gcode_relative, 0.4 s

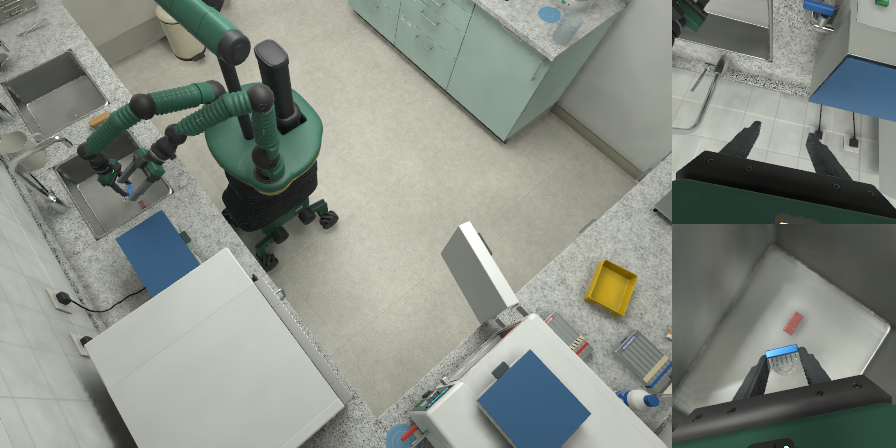R 589 -202 81, -6 18 -98, 69 72 9, 49. L 545 89 454, 90 0 -44, 0 100 0, 77. Base. Camera 413 1095 1766, -25 -32 -92, -79 62 0

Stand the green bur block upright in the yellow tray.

T1 G91 G1 X-20.6 Y-23.9 Z78.1 A-10.1 B-19.6 C4.8 S39.4
T2 G91 G1 X-0.1 Y0.3 Z0.0
